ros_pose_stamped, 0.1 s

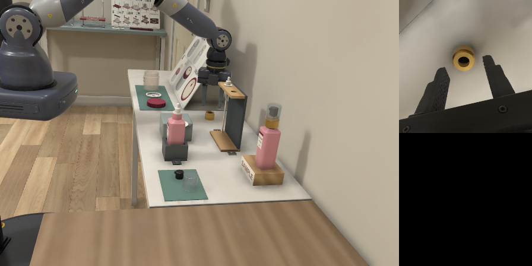R 630 148 58, 0 0 -100, 98 -18 0, 46. Base. Camera 533 -1089 464, 5 92 -39, 100 -1 9
pose: {position: {x: 0.6302, y: 0.1477, z: 0.0581}, orientation: {x: 0.767, y: 0.642, z: -0.002, w: 0.001}}
gripper: {position: 0.0456}
base: {forward: 0.0000, left: 0.0000, turn_left: 0.000}

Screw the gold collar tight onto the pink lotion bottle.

pose: {position: {x: 0.6283, y: 0.1469, z: 0.0454}, orientation: {x: 0.767, y: 0.641, z: -0.002, w: 0.001}}
base: {forward: -0.0002, left: -0.0001, turn_left: 0.000}
